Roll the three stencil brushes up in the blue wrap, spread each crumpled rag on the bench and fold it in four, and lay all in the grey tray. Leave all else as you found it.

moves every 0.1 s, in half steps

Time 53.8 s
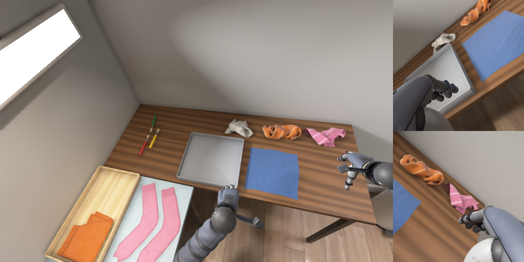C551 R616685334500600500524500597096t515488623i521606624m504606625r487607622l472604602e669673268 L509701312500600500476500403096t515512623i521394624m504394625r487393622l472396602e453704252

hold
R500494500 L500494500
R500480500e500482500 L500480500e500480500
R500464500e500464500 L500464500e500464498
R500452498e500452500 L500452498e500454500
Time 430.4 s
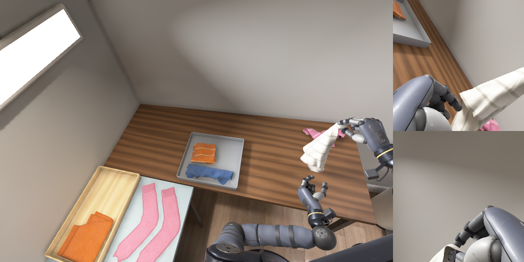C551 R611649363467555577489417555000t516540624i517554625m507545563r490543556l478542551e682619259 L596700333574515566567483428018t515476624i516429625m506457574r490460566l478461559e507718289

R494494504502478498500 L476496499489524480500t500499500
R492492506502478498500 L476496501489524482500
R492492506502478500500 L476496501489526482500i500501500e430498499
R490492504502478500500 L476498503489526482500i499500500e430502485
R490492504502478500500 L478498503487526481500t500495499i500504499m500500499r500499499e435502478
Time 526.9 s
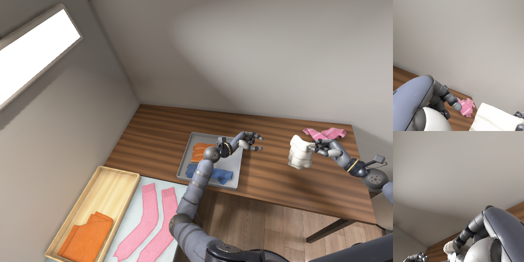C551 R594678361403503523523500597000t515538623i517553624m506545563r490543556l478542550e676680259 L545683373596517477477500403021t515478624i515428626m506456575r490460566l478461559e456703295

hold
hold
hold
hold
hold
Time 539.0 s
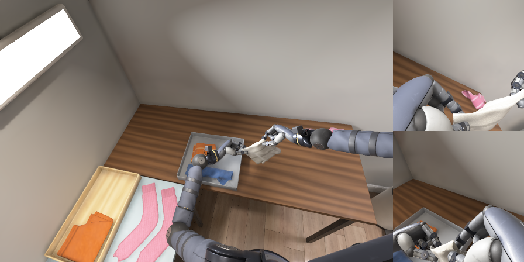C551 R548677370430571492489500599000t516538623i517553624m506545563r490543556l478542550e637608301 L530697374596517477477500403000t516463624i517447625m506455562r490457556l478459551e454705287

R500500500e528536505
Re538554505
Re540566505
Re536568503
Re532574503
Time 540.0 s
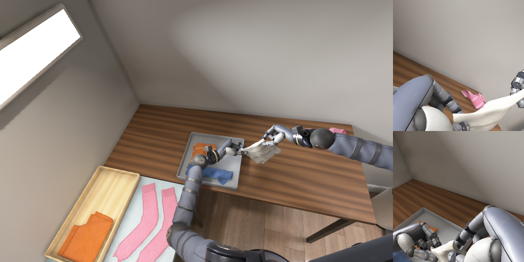C551 R548677370430571492489500599000t516538623i517553624m506545563r490543556l478542550e651642303 L530698374596517477477500403000t516463624i517447625m506455562r490457556l478459551e454706287

R489502514502506500500 L481492517506498510500
R479506523506508500500 L467488529509498516500
R473512531508512498500 L457488538513498523500
R471516537508514496500 L452488544515498527500
R469518539508516496500 L454492544515496527500
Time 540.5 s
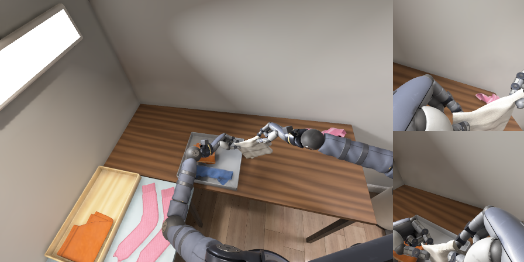C551 R543680377431572502497495600000t516538623i517553624m506545563r490543556l478542550e644645307 L521696382592535481478505403000t516463624i517447625m506455562r490457556l478459551e450699293

R469524539508516498500 L454494544515496527500
R469530537508514498500 L456496544515496527500
R469536537510514496500 L458502542515498525500
R467540537510514496500 L460508543515498525500
R467542537508514498500 L460510541515496525500
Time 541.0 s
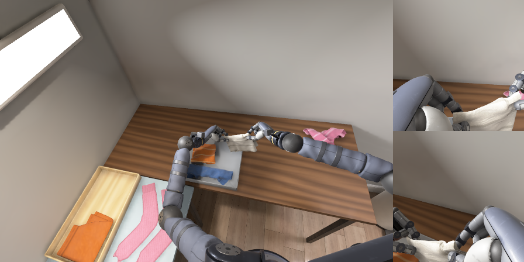C551 R534688388434573517510487599000t516538623i517553624m506545563r490543556l478542550e631654311 L509697394581557490478513403000t516463624i517447625m506455562r490457556l478459551e448692300

R469544535508514498500 L463512539513496525500
R469546533508514498500 L465516537513498523500
R471546531508514498500 L469518535513498521500
R477538527506510498500e450524500 L477516527511498518500
R483528519504508498500 L483510519508498512500
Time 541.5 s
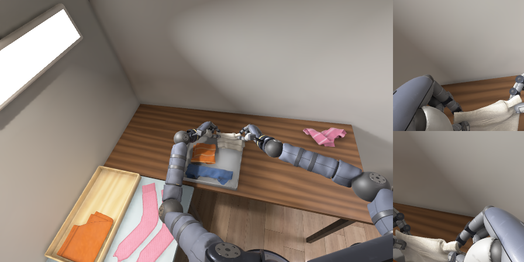C551 R526700397437573528521481596000t515539623i517553624m506545563r490543556l478542550e616664312 L500701404568573499477520405000t516463624i517447625m506455562r490457556l478459551e449688305

R492514510 L490506510504498508500
hold
hold
hold
L500498498
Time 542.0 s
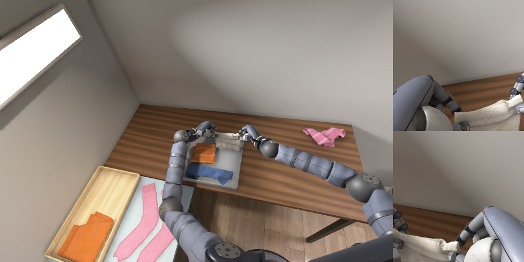C551 R525702398438572530523480595000t515539623i517553624m506545563r490543556l478542550e613665312 L499702405566575500477520405000t516463624i517447625m506455562r490457556l478459551e449688305

hold
hold
hold
hold
hold
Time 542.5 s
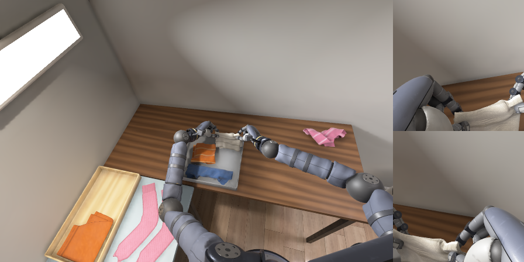C551 R525702398438573530523480595000t515539623i517553624m506545563r490543556l478542550e613665312 L499702405566575500477521405000t516463624i517447625m506455562r490457556l478459551e449688305

R497498514504500498500 L497498514504500498500
R497496530508500496500 L497496530508500498500
R495494540514500495500 L494494542514500499500
R494496544516502495500 L494498544516500499500
R495504530514502495500 L495504532516498499500
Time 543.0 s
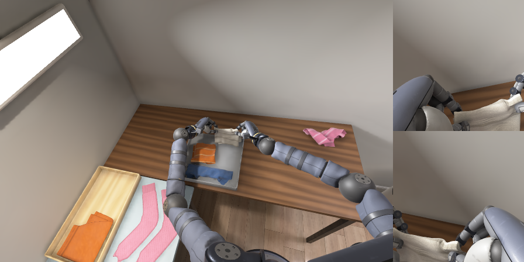C551 R524701406441572537522471593000t515539623i517553624m506545563r490543556l478542550e606665312 L498702413567574507477529407000t516463624i517447625m506455562r490457556l478459551e454687310

R497514516510502494500 L497514516512498500500
R500530504506502494500 L500530502
R498540496 L500540496504498502500
R495536480498502496500e498514496 L495534480502498504500
R489522462498502494500 L491522462
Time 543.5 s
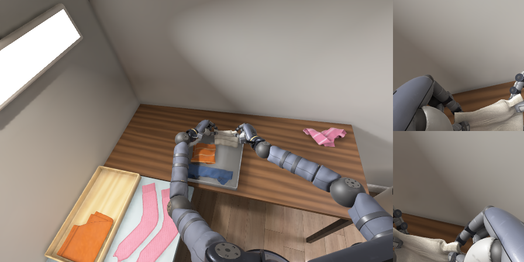C551 R523709407444572541522466591000t515539623i517553624m506545563r490543556l478542550e602670310 L497709414566575512478534409000t516463624i517447625m506455562r490457556l478459551e455691308

R488514452498502494500 L488514452502500502500
R490518452498502494500 L490518452502500502500
R490522458498502494500 L490522458500500502500
R491528462 L490526460500500502500
R491528462498502496500e506514494 L491526462500500502500e473506461
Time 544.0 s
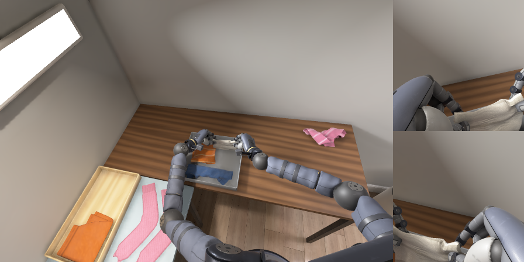C551 R520714395449575541522466591000t515539623i517553624m506545563r490543556l478542550e606675308 L494715402564576513478534409000t516463624i517447625m506455562r490457556l478459551e448695296

R491528462498502496500 L491528462500498504500
R489528464500500496500 L491530464
R491534466500500496500 L491532466502500504500
R491534468498502496500 L491532468502500504500
R491534470498502496500 L491534470502498504500
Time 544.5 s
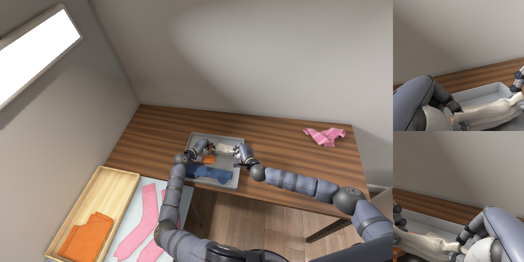C551 R518723386452578541522466591000t515539623i517553624m506545563r490543556l478542550e606680306 L492723392561578515478535409000t516463624i517447625m506455562r490457556l478459551e443697286

R491536468498500496500e493536480 L493536468500498504500
R493536470498500496500 L493534470500498504500
R495530476500502496500 L495528476
R497520484 L497522484502500502500
R498512492 L498512492
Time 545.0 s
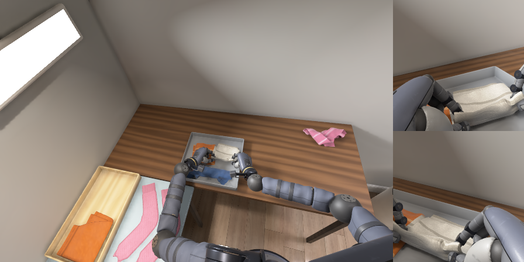C551 R516731379455579541522465591000t515539623i517553624m506545563r490543556l478542550e604687302 L490731386559579516479535409000t516463624i517447625m506455562r490457556l478459551e442700278

hold
hold
hold
R500500498 L500500498
R500500496t504527488i505476488 L498500494
R500500494t502520492i503482492m500500502r500499502l500499501 L498500494t502477491i504520490m500500502r500501502l500500501
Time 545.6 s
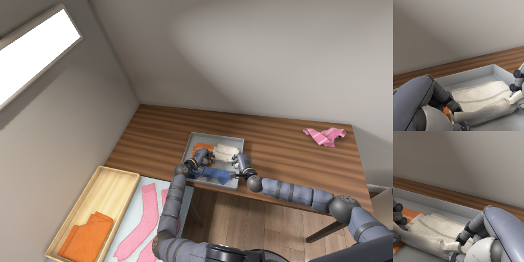C551 R516731378455579541522465591000t515539623i517553624m506545563r490543556l478542550e604688302 L490732385558579516478535409000t516463624i517447625m506455562r490457556l478459551e442700278

Rt501505498i501497498m500499507r500498506l501499503 Lt500492497i500505497m500501507r500501504l500501503
R500498496t500494501i498507501m500497508l501498508 L498498496t499504500i499493500m500500507r500502508l501502507
R498496496t500493501i497509501m500500507l500498505 L498496496i499493501m500501509r500501505
R498494494t500489502i497511502m500500506r500500502l500499502 L500494496t500509501i499489501
R498492494t500493501i499507501m500501503r500500502l500500502 L500494494i499493501r500500502l500500502
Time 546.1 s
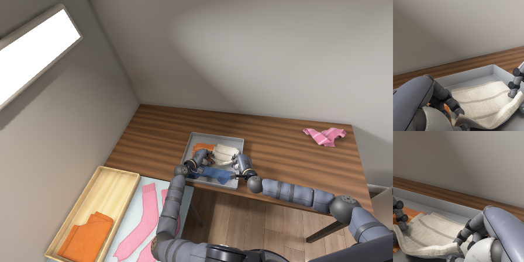C551 R516731377455579541522465591006t515532624i516562625m506544572r490540562l478539557e605688301 L490731384558579516478535409004t515467624i516439625m506456573r490459563l479461558e442699277

R500492494t499495500i499504500m500500502r500500502 L498492494t500506500i499494500
R500490492t500498500i500502500r500500502 L496490494t500503500r500500502
R500488490t500498500i500502500r500500502l500500501 L496488492t500502500r500500502
R502486488r500500502 L494486490
R505482484 L491480486i500499500
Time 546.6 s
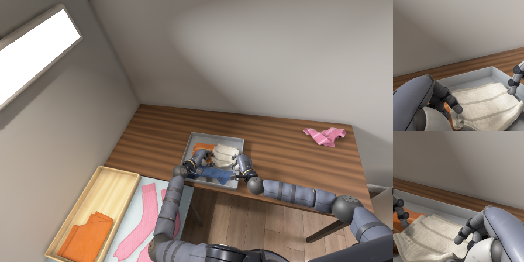C551 R516728375455579541522465591014t515527624i515567626m506544574r490540565l478539559e606688302 L489729382558580516478535409013t515473624i515433625m507457574r490460566l478461559e439698275

R505476478e516490507 L487474483
R507468474 L481468481
R513460470 L475462481
R521452469 L469452481
R527444469498500500500 L463444485
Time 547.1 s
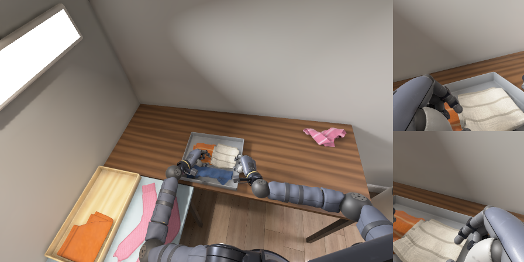C551 R519719368455579541522465591014t515526624i515567626m506544574r490540566l478539559e613685303 L483719377558580517478535409014t515473624i515433625m507457574r490460566l478461559e433692270

R533438473e544476510 L458438490
R535440475e544472510 L458438494
R531450481 L464448499
R524462489 L474462501
R512478494 L486480501498500500500
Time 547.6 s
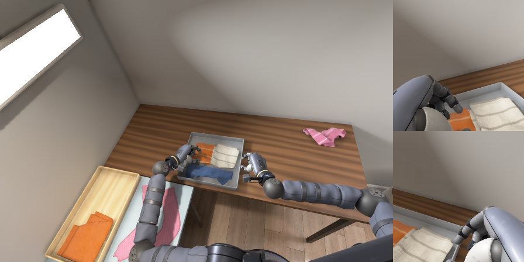C551 R527705362455580541522466591014t515526624i515567626m506544574r490540566l478539559e623680304 L473705376558579516478535409014t515473624i515433625m507457574r490460566l478461559e428685268

hold
hold
R500500500 L500500500
R504500500 L502498498
R520496499500500496500 L512492492504504502500
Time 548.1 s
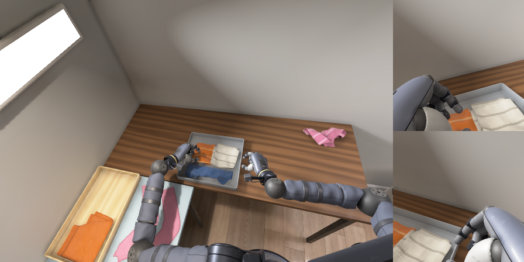C551 R528704362455580540522466591014t515526624i515567626m506544574r490540566l478539559e624680304 L473704376558580516478534409014t515473624i515433625m507457574r490460566l478461559e428684269

R540492500500500494500 L525488485508508504500t500501500
R566488500500500490500e556478496 L539480477510510504500
R584486499498498488500e572470491 L549474472512512504500
R592486499499498486500e577468485 L553472468514516507500
R592488499499498486500e575470479 L553474468516516507500i500499500
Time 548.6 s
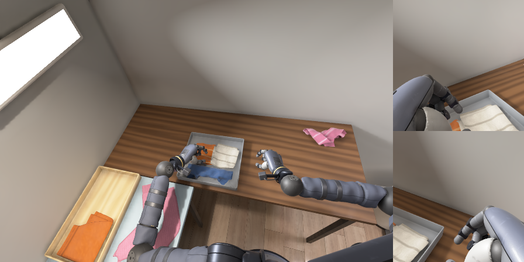C551 R546701362462584540518464592014t515526624i515567626m506544574r490540566l478539559e639674302 L483699370556581518468541415014t515474624i515433625m507457574r490460566l478461559e427685266

R590492501499498486500e571470475 L553476470516516507500
R590494503499498486500e569470471 L553480472514516507500
R590496503499500484500e567470468 L553482474514516505500
R590498503499500484500e563470466 L553484474514514505500
R590498505501498486500e559470462 L551488476514514507500
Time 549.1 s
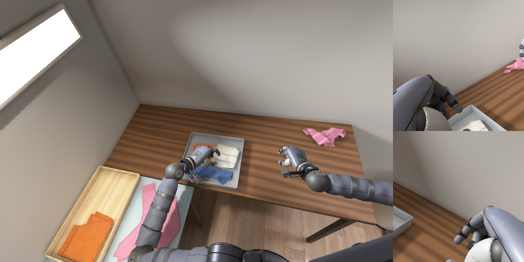C551 R568700363473588539513463592014t515526624i515567626m506544574r490540566l478539559e657666295 L495694363554581521455549426015t515474624i515432625m507457574r490460566l478461559e428686265

R590500505501498486500e558474458 L551494478514514507500
R588502505498500488500e552476458 L551496480514514503500
R588502507500502490500e548480456 L551498482512512498500t500501500
R588506509500502492500e544484454 L549500482512510498500
R588512509500502492500e540486453 L549500482512510498500
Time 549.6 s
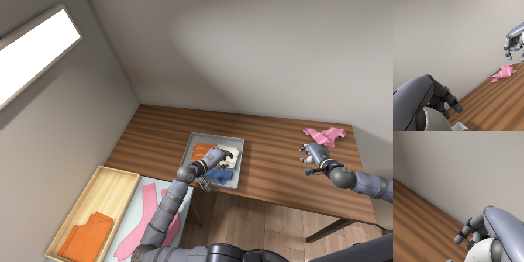C551 R594701365483590539508462592014t515526624i515567626m506544574r490540566l478539559e671661283 L510693358555580525445557439015t515475624i515432625m507457574r490460566l478461559e430688267

R588516509502504492500e536488455 L549500482512510498500
R588518511502504492500 L549502482510510498500i500499500
R586522511500502492500 L547500484510508498500
R586526513500502492500 L547500484510508498500
R586530513500502492500 L549500484512510498500
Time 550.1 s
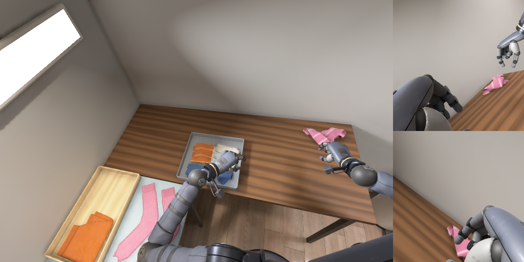C551 R618706369491591540507460591014t515526624i515567626m506544574r490540566l478539559e679659272 L523693353558577528441563450016t515475624i515431625m507457574r490460566l478461559e433693269

R586532513502502492500 L547500484512510498500t500501500
R585534515502502492500e513496474 L547500486510510496500
R585536515502502490500 L545502486510510498500
R585538517500504490500 L544500488512508498500
R581540517500504492500 L542500488512508498500
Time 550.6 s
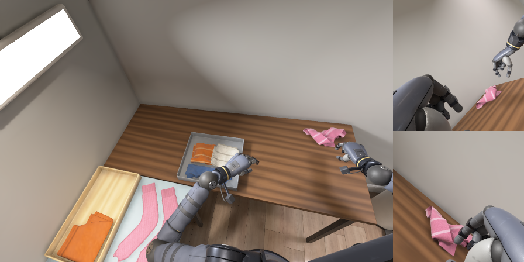C551 R641716373499591542506459591014t515526624i515567626m506544574r490540566l478539559e682659265 L536693350561573531437568462017t515476624i515431625m507457574r490460566l478461559e439698272

R566532514502502494500 L536500489508508498500
R548524510 L526500493506506498500
R524514505500500498500 L512500496
R508504502 L502500498
hold
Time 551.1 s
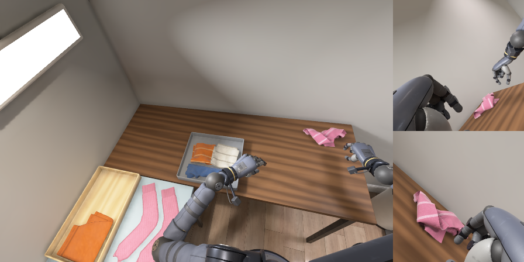C551 R652721375502591542505458591014t515526624i515567626m506544574r490540566l478539559e682661264 L542693348563571532437571468017t515476624i515431625m507457574r490460566l478461559e442701274

hold
R506504508496502504500
R513508519492502510500t500499500i500501500
R519510529487502518500
R523514535483502523500
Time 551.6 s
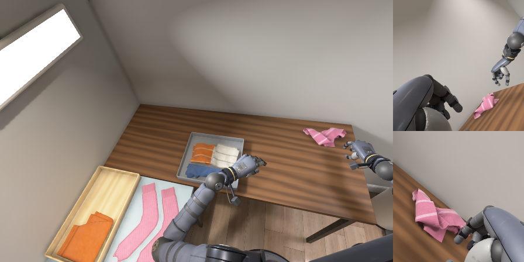C551 R654723379496593537509464593015t515526624i515567626m506544574r490540566l478539559e681659268 L542693348563571532437571468017t515476624i515431625m507457574r490460566l478461559e442701274

R521514535481502523500e478444559
R517514531483502523500e469432567
R515504523489502516500e474450549
R510498512496502506500e489486516
Re502518496
